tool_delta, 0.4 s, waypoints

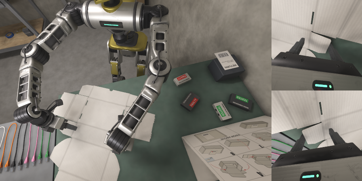R -403 616 84, 15 98 -9, 95 -17 -26, 80. L -125 614 8, -18 98 -1, 95 17 -26, 80. Base. Camera 641, -7 91 40, 100 8 0

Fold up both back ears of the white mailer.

R499516471481500501498 L499484473519500499497 B500500500
